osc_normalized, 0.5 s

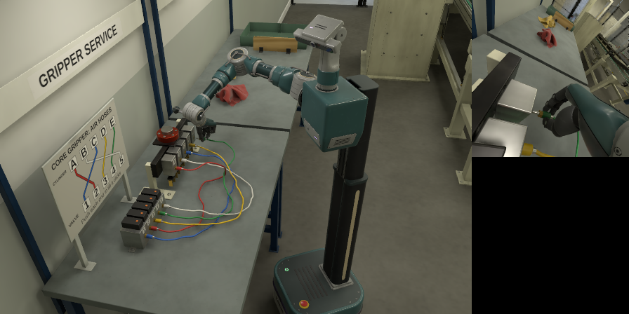R 444 -402 114, 6 -5 -100, -69 -72 0, 8, tips 15 34 124, 25 57 126, 6 59 125, -10 43 56, -22 42 51. Base. Camera 726 1212 1164, -21 -79 -58, -96 28 -4

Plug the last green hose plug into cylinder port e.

[0.102, -0.057, 0.002, -0.016, -0.008, -0.015, 1.00, 0.000, 0.000, 0.000, 0.000, 0.000, 0.000, 0.000, 0.000, 0.000, 0.000, 0.000, 0.000, 0.000, 0.000, 0.000, 0.000, 0.000, 0.000]
